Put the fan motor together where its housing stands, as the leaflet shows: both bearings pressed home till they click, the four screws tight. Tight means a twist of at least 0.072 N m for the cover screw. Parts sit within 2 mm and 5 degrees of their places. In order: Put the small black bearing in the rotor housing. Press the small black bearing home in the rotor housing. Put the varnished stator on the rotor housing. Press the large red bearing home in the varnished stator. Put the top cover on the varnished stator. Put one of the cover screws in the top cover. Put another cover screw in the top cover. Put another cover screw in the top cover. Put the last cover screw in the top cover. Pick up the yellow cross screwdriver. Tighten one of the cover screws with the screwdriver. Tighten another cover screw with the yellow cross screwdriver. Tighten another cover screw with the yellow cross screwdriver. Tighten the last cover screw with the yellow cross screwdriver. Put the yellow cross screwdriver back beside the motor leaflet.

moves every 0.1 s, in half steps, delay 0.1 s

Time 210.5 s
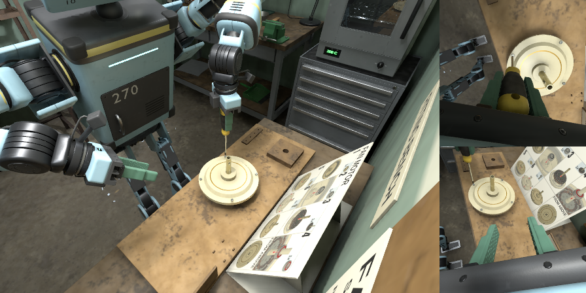C544 R460602336574561528556466425047e343565321 L504621397500600500535500406032e525532464

L500516500500548500500e523536498
L501508497500590500500e529540504
L502506499501612502500e527536505
L501506497501616502500
L499506498498616501500
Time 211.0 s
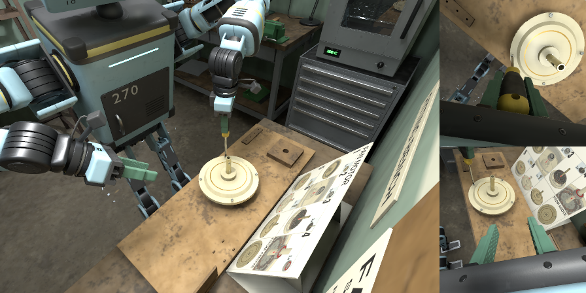C544 R460602336574561528556466425047e343565321 L504623397500600500470500405032e529539464

L498506501498616501500
L500506500498618501500e516528506
L499506498498616501500
L499506498498618501500e512526501
L499506498498618501500
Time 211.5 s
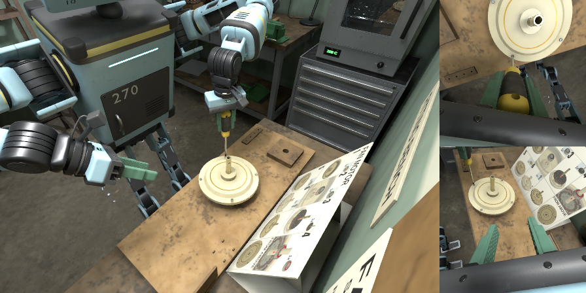C544 R460602336574561528556466425047e343565321 L503623397501600500402501480032e534546465

L499506498499616503500e510522502
L498506501498616501500
L498506501498616501500
L498506501498616501500
L500506500501616502500e508520503
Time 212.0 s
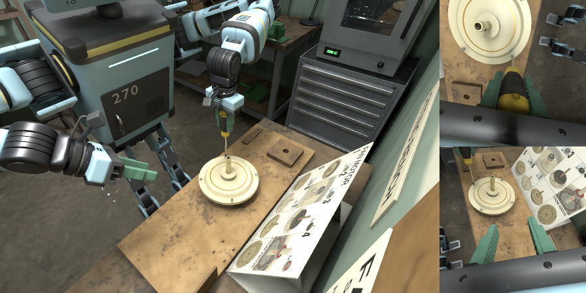C544 R460602336574561528556466425047e343565321 L503623397501600500436501577032e536552465

L500506500501618502500
L500506500499616503500
L501506502499616503500e506518504
L501506502499618503500
L500506500498618501500
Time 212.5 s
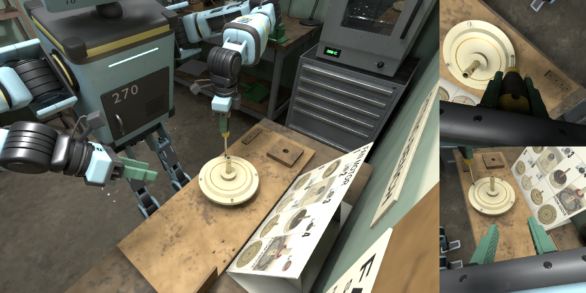C544 R460602336574561528556466425047e343565321 L503623398500600500537500593032e538557466

L500506500500616500500e505516502
L500504500500608500500
L500494500500562500500
L500484500501506502500
L500484500499450503500
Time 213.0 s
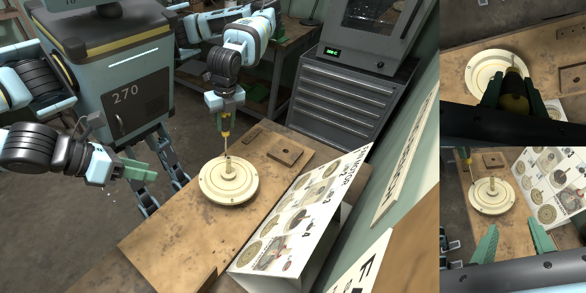C544 R460602336574561528556466425047e343565321 L503622398500600500593500538032e539560466

L499494498500408500500e496482500
L497500499500390500500
L499500498500388500500
L499498498500388500500e493478499
L499500498500386500500
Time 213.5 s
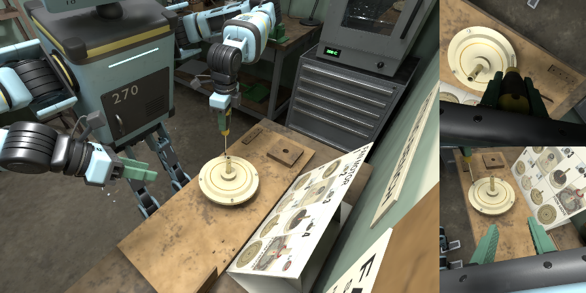C544 R460602336574561528556466425047e343565321 L503621397500600500530500595032e538556466

L499500498500386500500
L500500500500388500500e493482499
L502498499500388500500
L501498497500388500500
L502502499500386500500e490478498
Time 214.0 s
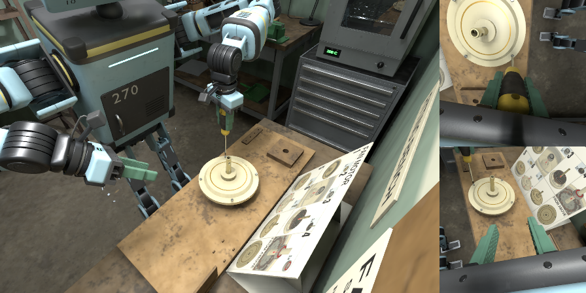C544 R460602336574561528556466425047e343565321 L503621397500600500432500573032e536551466

L502500499499386498500
L500500500500386500500
L500500500500386500500e489474501
L502498499500388500500
L501498502500388500500
